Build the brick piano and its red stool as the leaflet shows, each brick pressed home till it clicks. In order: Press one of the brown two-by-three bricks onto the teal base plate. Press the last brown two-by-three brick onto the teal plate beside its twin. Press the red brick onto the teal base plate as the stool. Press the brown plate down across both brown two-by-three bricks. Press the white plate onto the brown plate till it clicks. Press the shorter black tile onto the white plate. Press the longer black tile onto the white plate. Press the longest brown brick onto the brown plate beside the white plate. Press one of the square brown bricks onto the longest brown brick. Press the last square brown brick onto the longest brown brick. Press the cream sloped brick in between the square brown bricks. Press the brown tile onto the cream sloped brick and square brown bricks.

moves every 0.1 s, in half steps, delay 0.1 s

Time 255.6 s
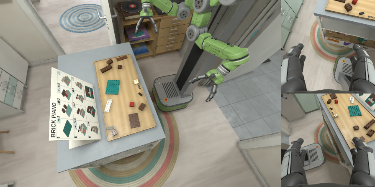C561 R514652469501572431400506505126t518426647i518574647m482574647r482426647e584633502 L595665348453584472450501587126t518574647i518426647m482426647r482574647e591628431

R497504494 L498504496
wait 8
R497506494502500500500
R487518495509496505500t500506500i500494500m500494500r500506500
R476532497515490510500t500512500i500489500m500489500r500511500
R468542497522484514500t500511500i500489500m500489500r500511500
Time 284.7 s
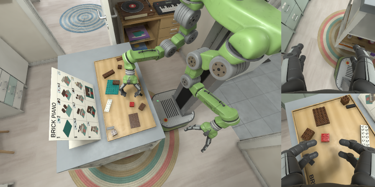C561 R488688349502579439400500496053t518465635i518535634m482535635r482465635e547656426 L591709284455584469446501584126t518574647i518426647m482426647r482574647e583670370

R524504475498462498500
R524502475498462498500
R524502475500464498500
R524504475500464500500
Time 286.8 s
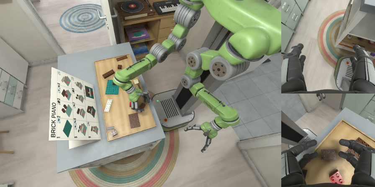C561 R510692333554577466447500415053t518465635i518535634m482535635r482465635e530646405 L591709284455584469446501584126t518574647i518426647m482426647r482574647e583670370

R498526498
R496522498t500501498i500497496m500497496r500503496
R496518498t500504496i500495496m500495496r500505496
R496514498i500495497m500495497
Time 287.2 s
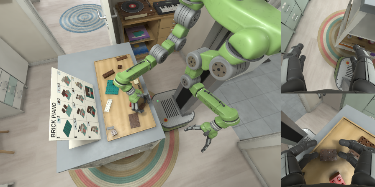C561 R510696333555576466447500415049t518467633i518532631m482532632r482468632e530649405 L591709284455584469446501584126t518574647i518426647m482426647r482574647e583670370

Rt500503498i500496499m500495499r500504499
R496506498i500495500m500495500r500504499
Rt500502500r500504500
Rt500502500m500499500
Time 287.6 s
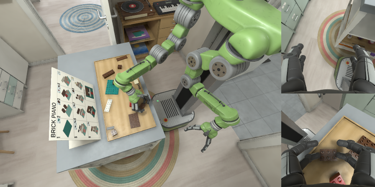C561 R510697333555576466447500415040t518471631i518526631m482528631r482471631e530649405 L591709284455584469446501584126t518574647i518426647m482426647r482574647e583670370

Rt500502500r500501500
Rt500504499i500496498m500495498r500505498
Rt500504499i500495498m500493498r500506498
Rt500504499r500506498
R496498498i500496499m500492497r500507497
R496490498t500499501i500504502m500498500r500503500
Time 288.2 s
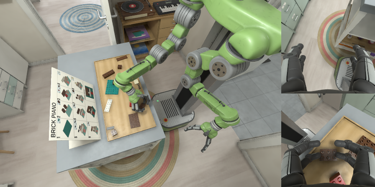C561 R510697333555576466447500415030t518476630i518522629m482528631r482472631e530649405 L591709284455584469446501584126t518574647i518426647m482426647r482574647e583670370

R496482498i500505502
R496478498
R496482498m500497499r500503499
R496488498m500496499r500504499
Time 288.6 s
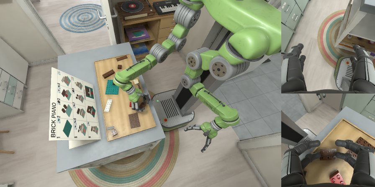C561 R510693333555576466447500415035t518475631i518525631m482528631r482472632e530647405 L591709284455584469446501584126t518574647i518426647m482426647r482574647e583670370

R496494496r500504498
hold
R496504498m500495498
Rr500505498
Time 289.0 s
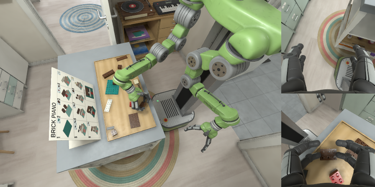C561 R510690333555576466447500415036t518474631i518526631m482528632r482472631e530645405 L591709284455584469446501584126t518574647i518426647m482426647r482574647e583670370

R494504499m500494498
R486496503502506500500m500494498
R475490511502512502500r500506498
R460490520502520502500m500493498
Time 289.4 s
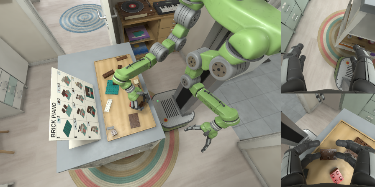C561 R508689334553577464444500417036t518474631i518526631m482528631r482472631e530645406 L591709284455584469446501584126t518574647i518426647m482426647r482574647e583670370

R447492530502528504500m500493497r500506497
R439494532502534504500r500507497
R437496535504534504500m500492497
R437496535504534504500
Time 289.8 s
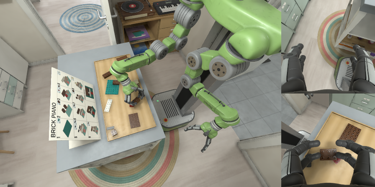C561 R496686341541579455426500433036t518474631i518526631m482528631r482472631e530645412 L591709284454584469446501584126t518574647i518426647m482426647r482574647e583670370

R435498533504534504500r500508497
R435498533506534503500m500491496
R435498533506534503500
R435498535506534503500r500509497
